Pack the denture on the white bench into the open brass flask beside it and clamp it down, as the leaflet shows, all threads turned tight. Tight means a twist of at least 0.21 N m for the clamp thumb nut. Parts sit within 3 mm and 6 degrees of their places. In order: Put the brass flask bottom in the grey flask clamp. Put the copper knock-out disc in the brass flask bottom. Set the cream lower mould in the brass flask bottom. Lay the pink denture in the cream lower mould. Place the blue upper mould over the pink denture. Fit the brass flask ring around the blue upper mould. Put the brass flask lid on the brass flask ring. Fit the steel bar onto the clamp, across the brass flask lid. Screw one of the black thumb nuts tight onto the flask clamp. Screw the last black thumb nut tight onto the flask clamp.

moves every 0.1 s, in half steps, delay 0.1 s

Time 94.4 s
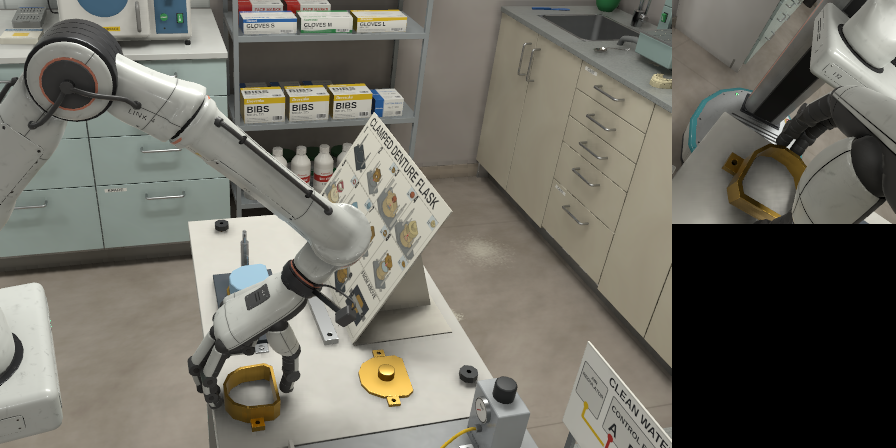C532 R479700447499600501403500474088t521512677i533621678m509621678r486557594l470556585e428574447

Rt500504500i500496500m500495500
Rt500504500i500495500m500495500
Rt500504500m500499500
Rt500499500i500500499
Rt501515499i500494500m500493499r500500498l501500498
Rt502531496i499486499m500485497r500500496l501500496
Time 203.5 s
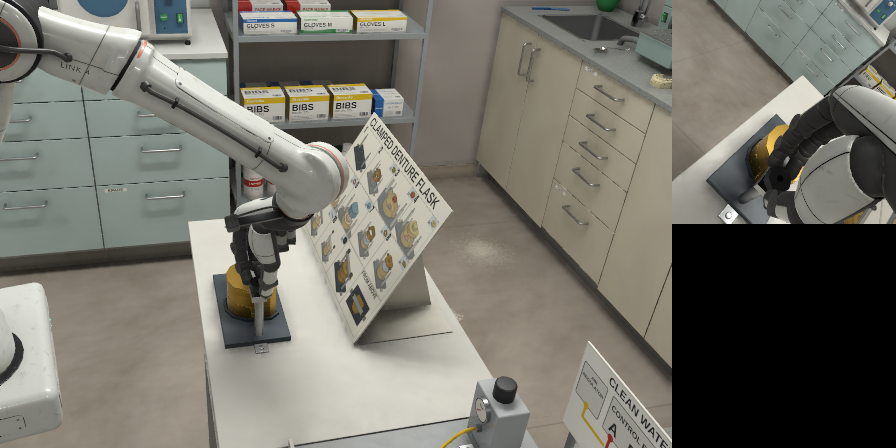C532 R478676484500600500464500593022t520544676i534588678m509586678r485561579l469559572e406561442

R495496497501594498500
R495496497501590498500
R493496498501584498500
R493496498501576498500
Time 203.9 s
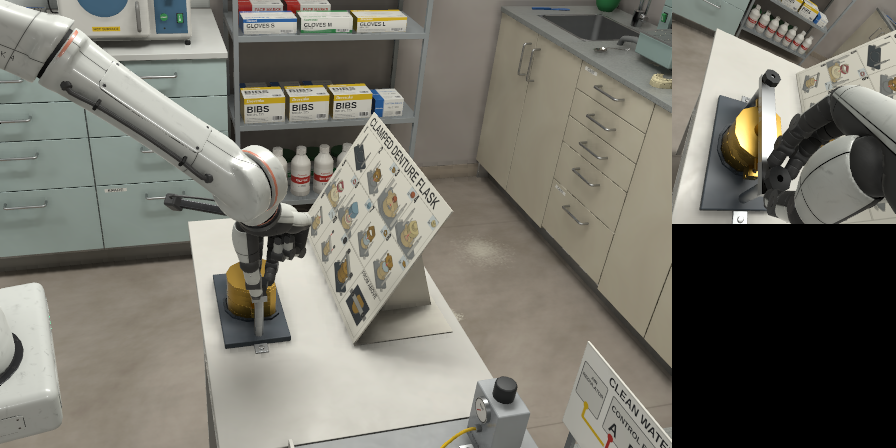C532 R478676484499600500530500595021t520545676i534588677m509586678r485561579l469559572e388555440

R493496498499568496500
R494496500499558496500
R494496500500550498500
R494496500500542498500
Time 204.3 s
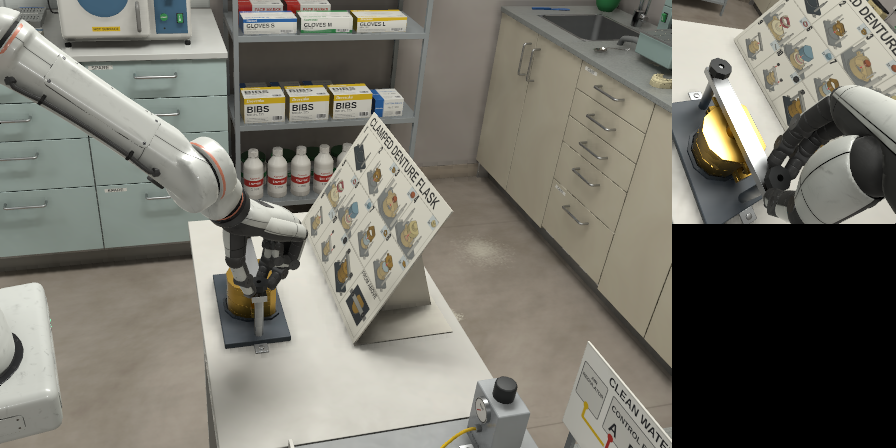C532 R478676484499600500569500572021t520545676i534589678m509587678r485561579l469559572e375554438

R494496500500536498500
R494496500498532500500
R496496499498526500500t503512497i498492498m500490496
R496496499500522498500
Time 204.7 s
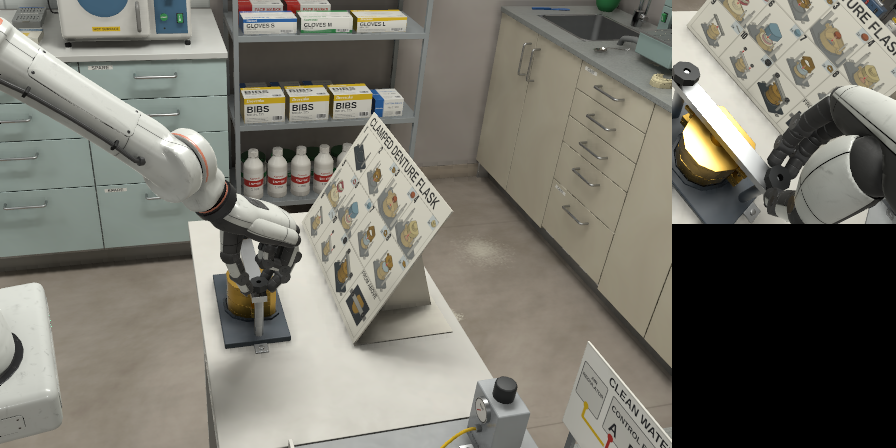C532 R478676484499600499585501553021t521546676i535589678m509587678r485561579l469559572e370554437

R494496500500520498500
R494496501500520500500
R496496501500518500500
R496496501498516500500
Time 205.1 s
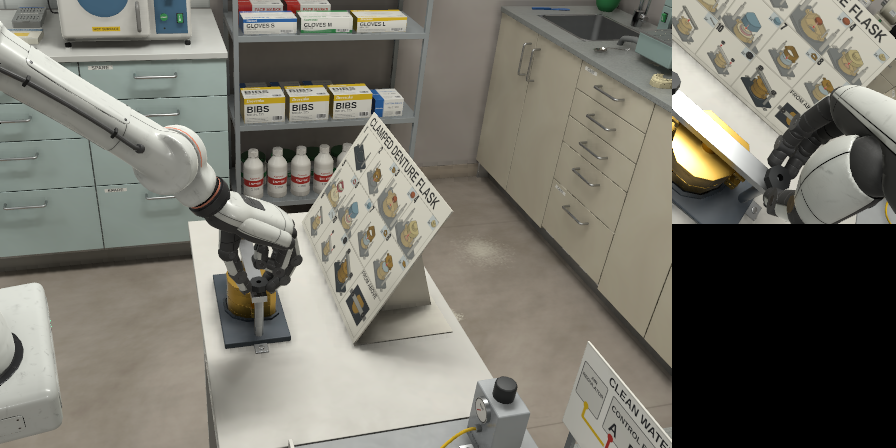C532 R478676484500600500592500540021t521546676i534589678m509587678r485561579l469559572e368554436

R496496501498516500500
R496496501500518500500
R494496501500520500500
R494496501500522500500
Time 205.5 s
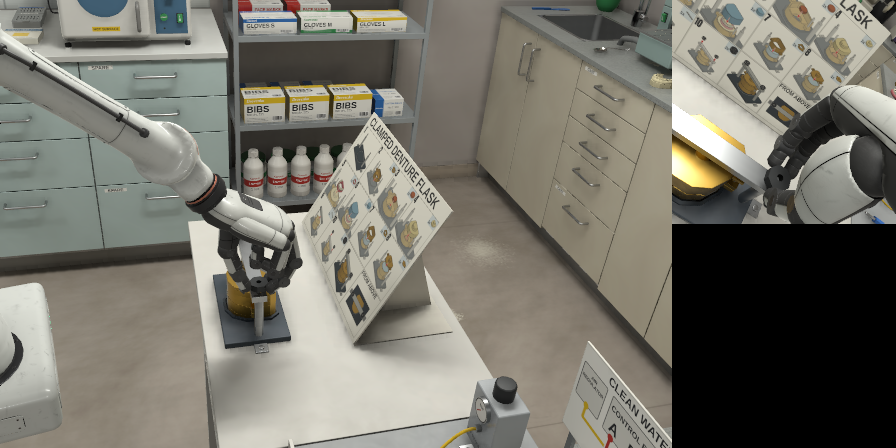C532 R477676484500600500596500527021t521546676i534589678m509587678r485561579l469559572e368554436

R494496501498524500500
R494496501498528500500
R496496501500534500500
R497496503500546500500
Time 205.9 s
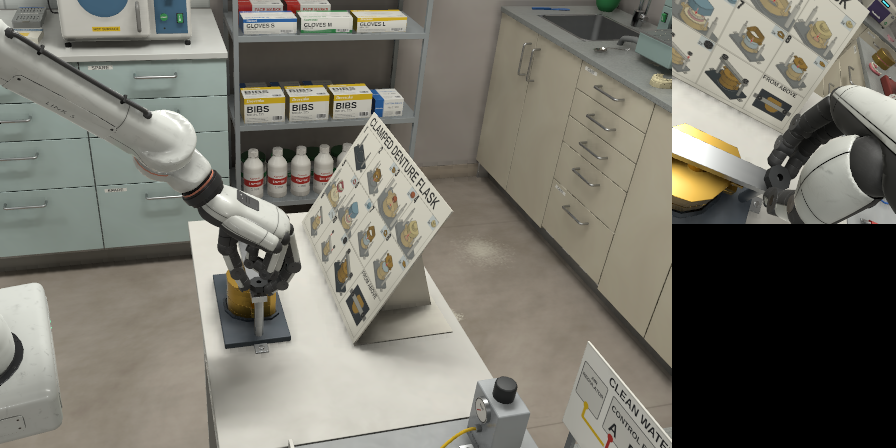C532 R477676483500600500600500506021t521546676i534589678m509587678r485561579l469559572e369554436

R497496503498558500500
R497496503498570500500
R499496504498582500500
R499496504498590500500
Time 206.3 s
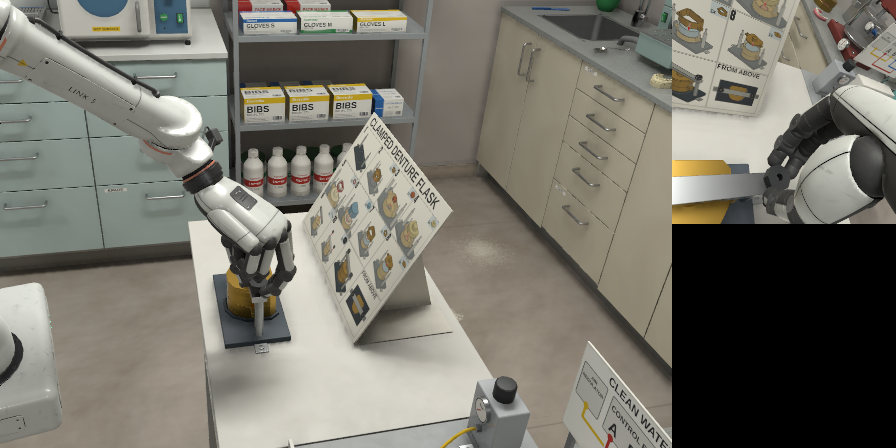C532 R477676484499600500589500455021t522546676i534589678m509587678r485561579l469559572e377554441

R501496504500594502500
R501496504500598502500
R501496504499600502500
R503496503499604502500
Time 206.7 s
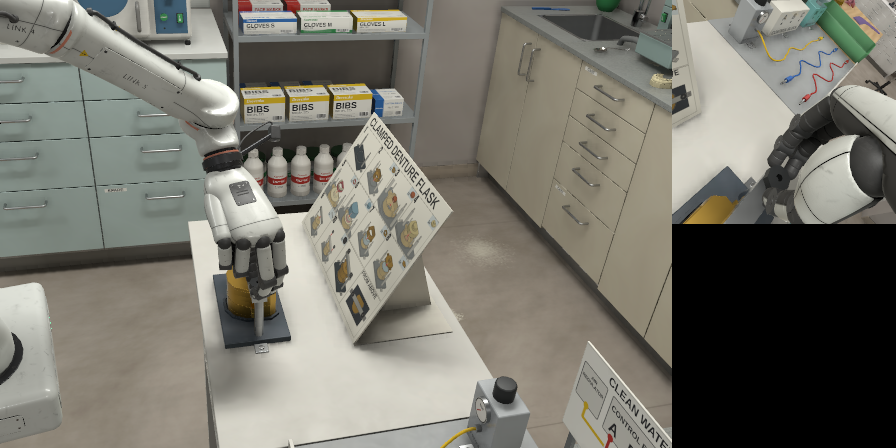C532 R478676484500600500536500407021t522545676i534589678m509587678r485561579l469559572e393558455

R503496503499604502500
R502496501500604502500
R504496499500602502500
R504496499500604502500
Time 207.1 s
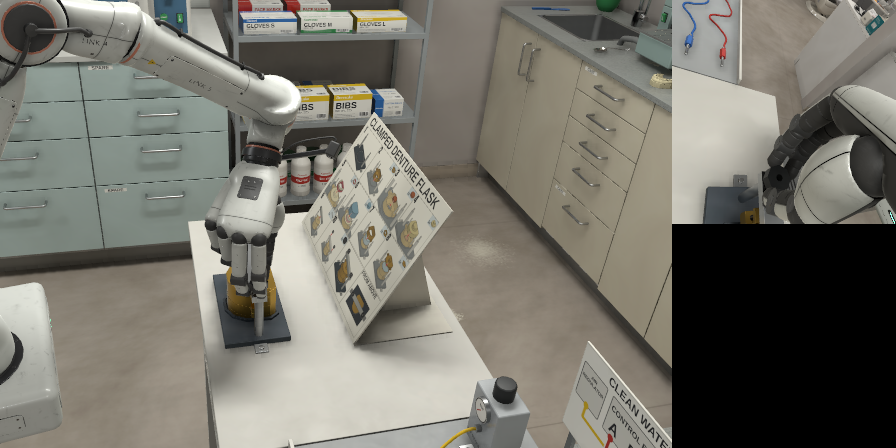C532 R478676484499600500461500408021t522545676i534589678m509586678r485561579l469559572e410566464

R504496499502604501500
R503496497502602500500
R503496495502602500500
R503496495502598501500
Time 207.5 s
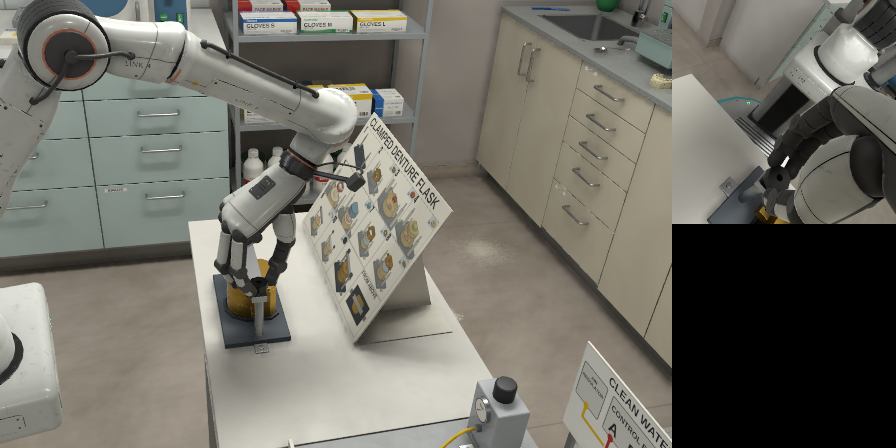C532 R478676484500600500407499462021t521545676i534589678m509586678r485561579l469559572e421572461

R502496493504590501500
R500496494504570499500
R501496496502552500500
R501496496502528500500
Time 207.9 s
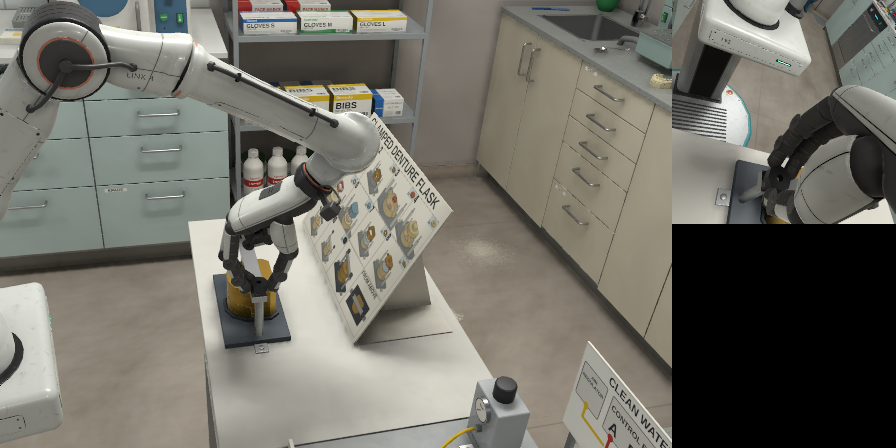C532 R478676484499600500401499516021t521545676i534589678m509586678r485561579l469559572e423571454

hold
R499496496501502498500
hold
hold
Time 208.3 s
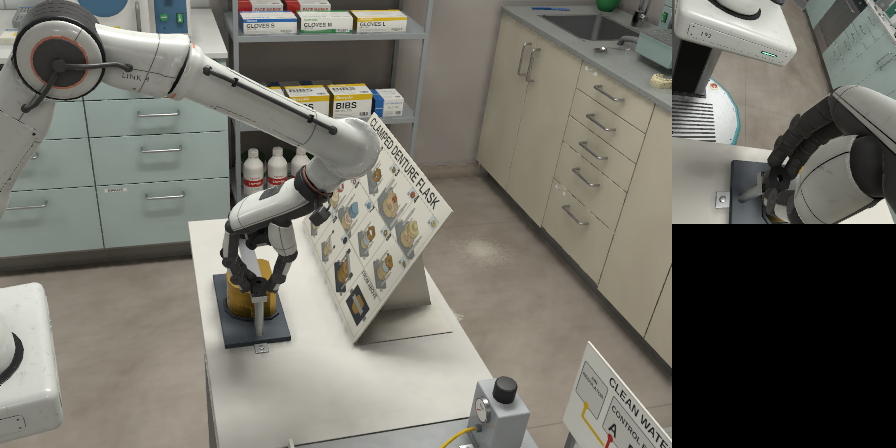C532 R478676484500600501402499521021t521545676i534589678m509586678r485561579l469559572e422570453

R501496496500498500500t502509498i498494498m500493497
Rt501503499i499498499m500497499
Rt500499500i500501500m500501500
R501496496500496498500t500499500m500501500
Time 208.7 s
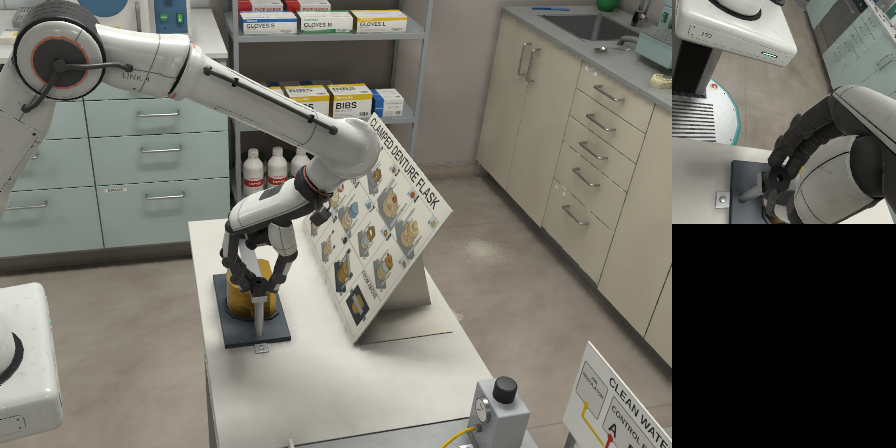C532 R478676484499600501402499520023t521544677i534590678m509587678r485561579l469559572e422571453

R501496498500482498500t500498500i500502500m500502500
R500496498500462500500t500497500i500502500m500502500
R500498498500438500500t500495500i500505500m500506499r500499502l500499502
R498500500500420500500m500506499
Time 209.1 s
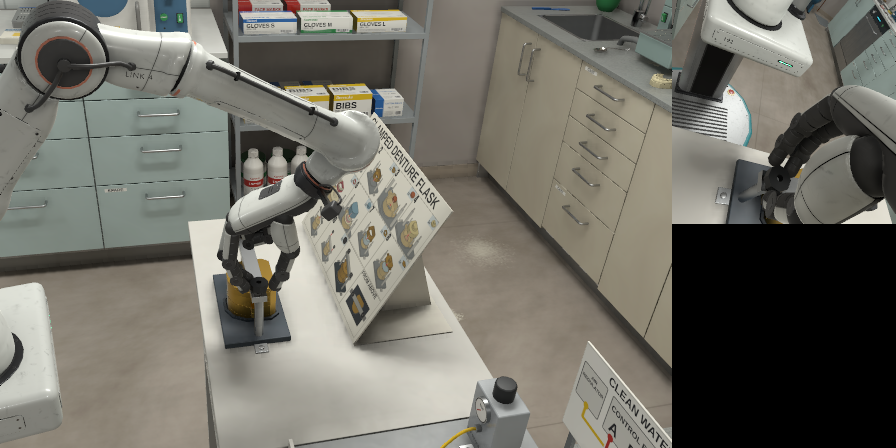C532 R479675484500600502400500492030t521541677i534593678m509592679r485561580l469559572e422571457

R499498502498408500500i500502500m500505499r500497508l501497507
R499498502498402499500m500501500r500498506l501498505
R497498503498400499500m500499500l502497505
R494498501498400499500r500500503l501498504
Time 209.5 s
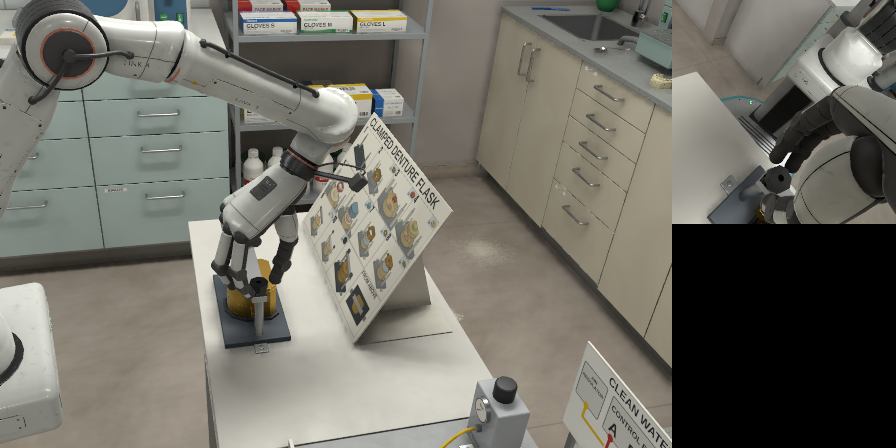C532 R479675484499600502430501429036t521539677i534595678m509596678r486558587l469556579e417570463

R496498501498400499500r500500503
R496498501498398499500t501500500r500500503
R496496501498398499500r500500503l501501502
R496496499498398499500r500500503
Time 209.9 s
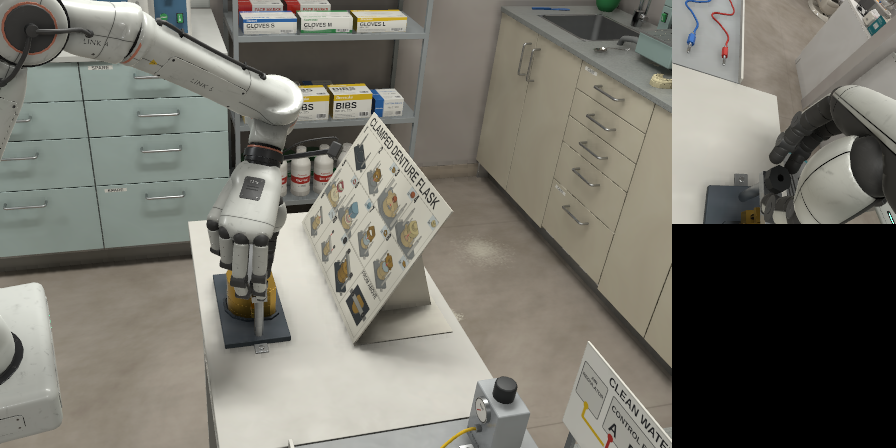C532 R478675484498600500499500400035t521538677i534595678m509595678r486558591l470554582e403562461

R496498499500400498500r500500503l501501502
R496498499501400498500
R495496497501402498500l500500501
R495496497500404498500
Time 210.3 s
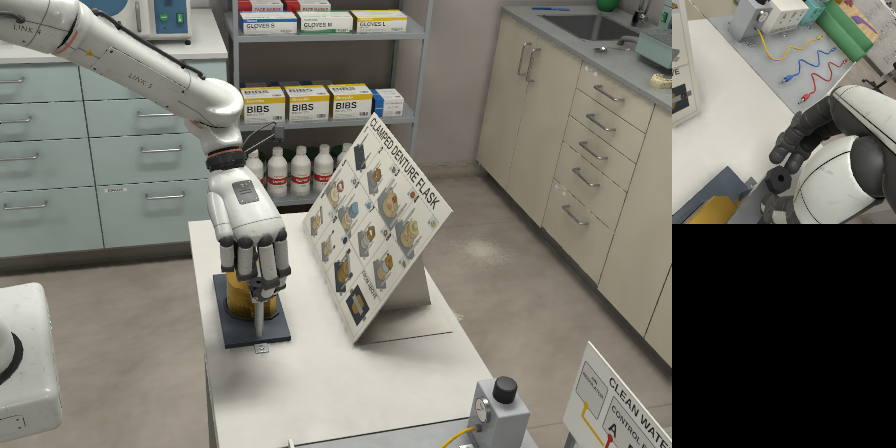C532 R478675484498600499568501426035t521538677i534595678m509595678r486558594l470555584e386556449

R495498497500408498500
R495498497502414500500
R497498497504422499500
R497498497503432497500
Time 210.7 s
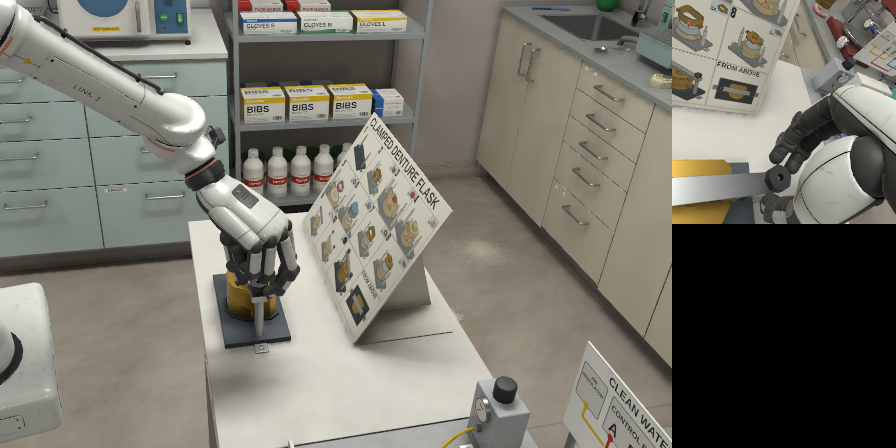C532 R477676484498600498599502483035t521538677i534595678m509595678r486558594l470555585e373554438

R499496496503446497500
R500496498502456500500
R500498498502468500500
R501498498502474500500
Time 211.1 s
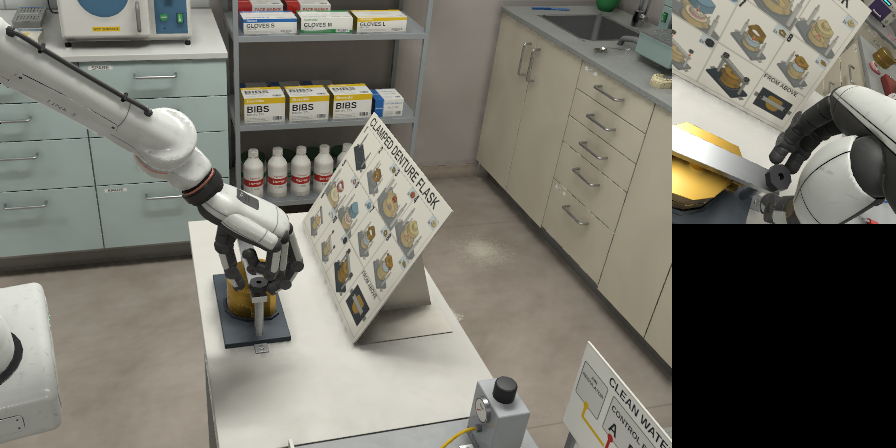C532 R477676484499600498598501518035t521538677i534595678m509595678r486558594l470555585e368554436

R501498498502478500500
R501498498502480500500
R500498498502482500500
R500498498502484500500
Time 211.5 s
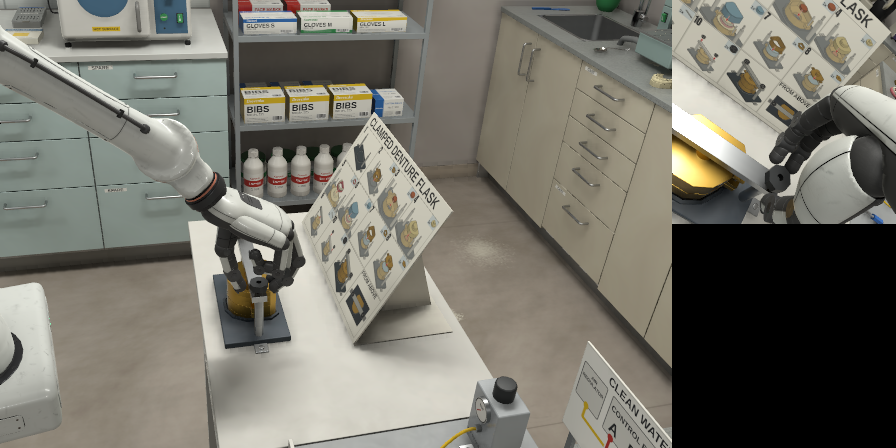C532 R477675484499600499594501533035t521538677i534595678m509595678r486558594l470555585e368554436

R500500498500484500500
R500500498500482500500
R500500498500482500500
R500498498502482500500
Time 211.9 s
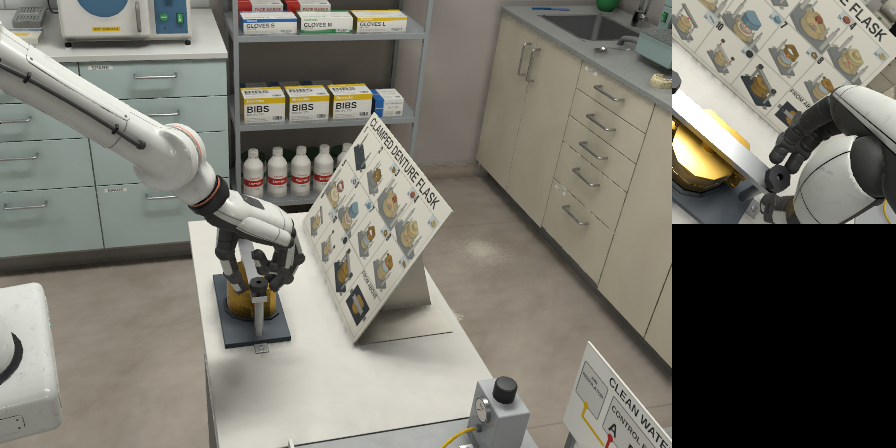C532 R477676483500600499589501545035t521538677i534595678m509595678r486558594l470555585e369554436

R500498500502480500500
R502498500500478500500
R500500498500474500500
R500500498500470500500
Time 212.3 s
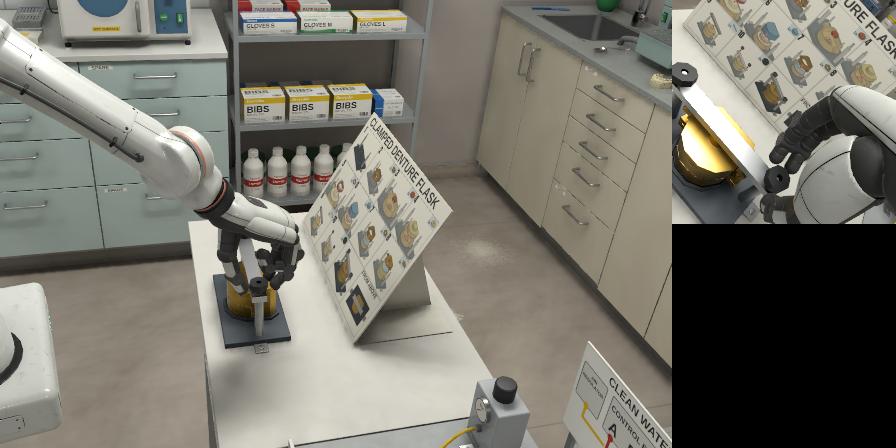C532 R477675483500600499580501560035t521538677i534595678m509595678r486558594l470555585e371554437

R500498498500464500500
R501498498500460500500
R501500498502452501500
R501500498500446502500
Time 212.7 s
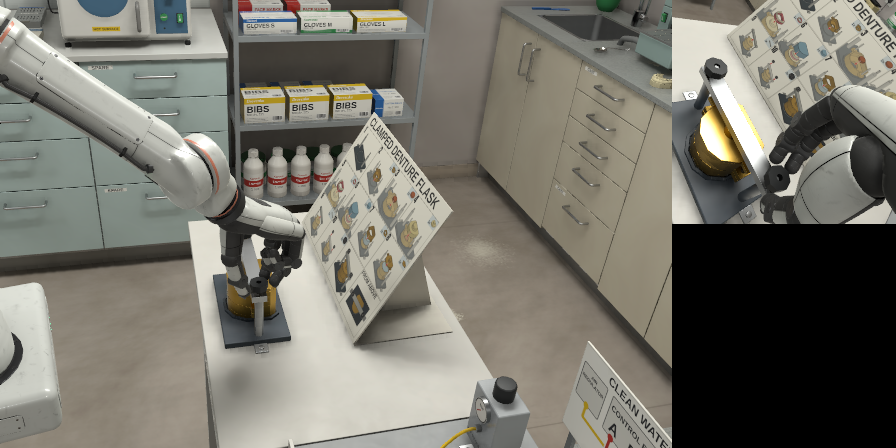C532 R477675484501600499558500581035t521538677i534595678m509595678r486558594l470555585e377554439

R501500498500436502500
R501502498500428502500
R501502498500420502500
R501502498500414502500
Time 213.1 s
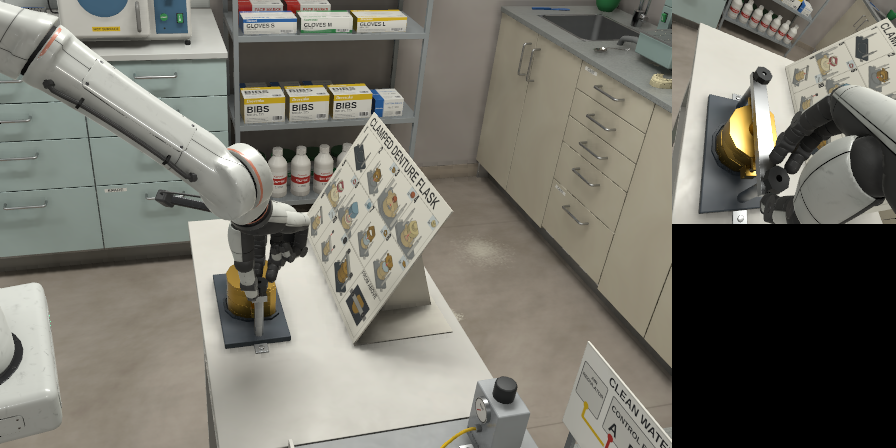C532 R478675484501600500508500600035t521538677i534595678m509595678r486558594l470555585e393556440

R501502498499414502500
R500502498499416502500
R500502498499432502500
R500502498499450502500
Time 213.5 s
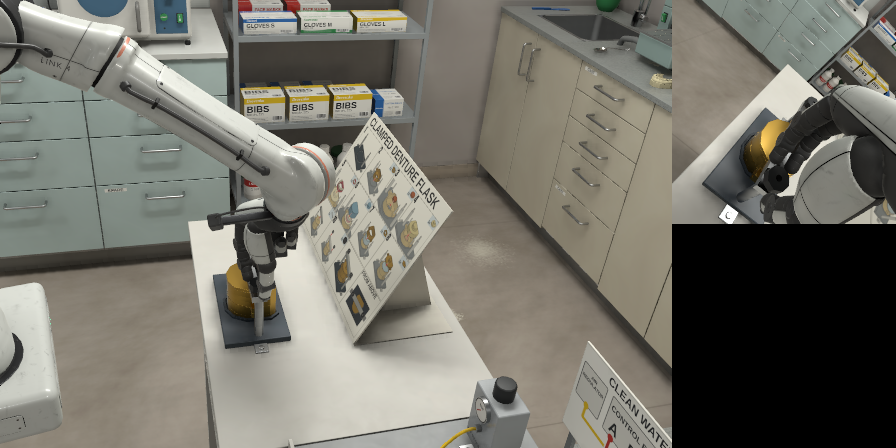C532 R478675484501600502451499587035t521538677i534595678m509595678r486558594l470555585e409562443

R500502498499474502500
hold
hold
R497498497498500500500
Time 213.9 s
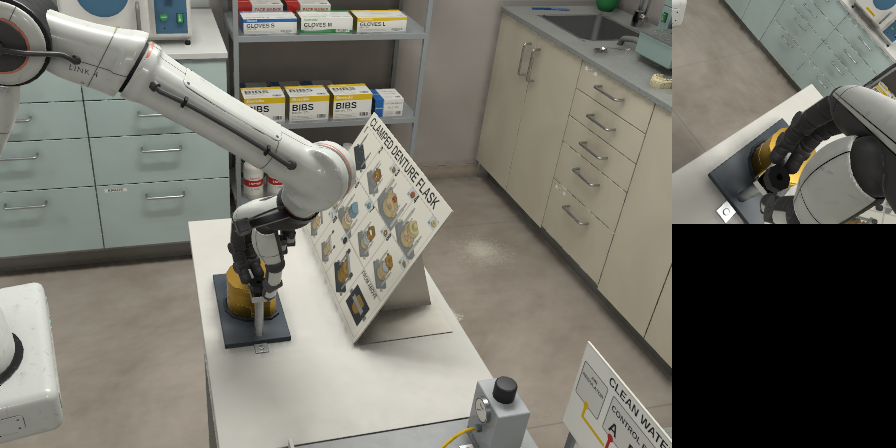C532 R479675484500600501441499581035t521538677i534595678m509595678r486558594l470555585e412563444

hold
Rt500503500i500497500m500498500
R498500499500502500500t500505500i500495500m500495500
hold
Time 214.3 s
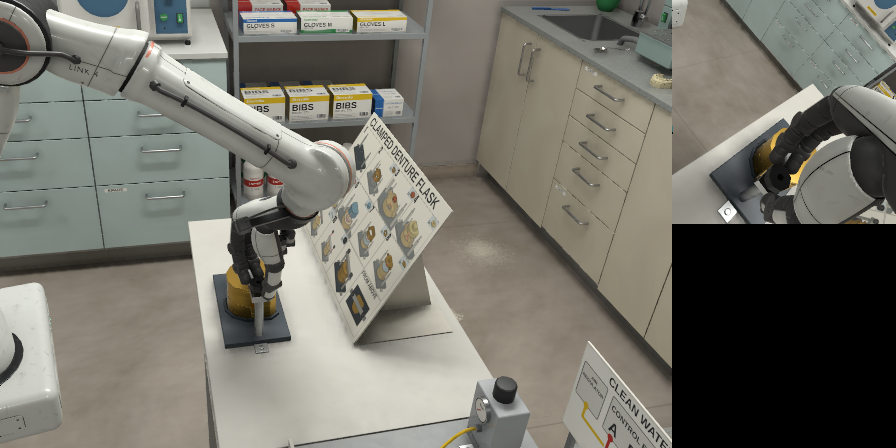C532 R478675483500600501442499581030t522541677i534592678m509593678r486558594l470555585e412563444

R498498499t500504500i500495500m500495500
Rt500502499i499498499m500499499
Rt501512497i499494498m500495498r500500497l501501497
R500498498500504500500t502520494i498490497m500491496r500500496l501501496
R500498498500518500500t502525491i498487496m499487495r500500496
